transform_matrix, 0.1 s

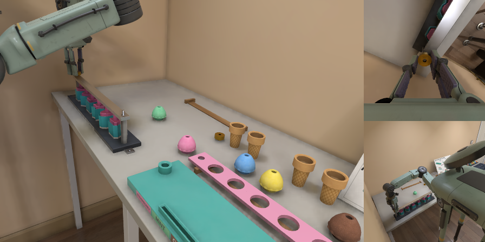R 515 358 122, 1 0 -100, -87 -50 -1, 29. Base. Camera 265 -695 370, 55 73 -41, 81 -58 6
matrix: 0.495 -0.869 0.005 0.515 -0.869 -0.495 0.002 0.358 0.001 -0.006 -1.000 0.122; gripper: 0.029
base: 0.000 0.000 0.000

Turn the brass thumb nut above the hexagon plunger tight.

matrix: 0.488 -0.873 0.005 0.514 -0.873 -0.488 0.002 0.357 0.001 -0.006 -1.000 0.122; gripper: 0.042
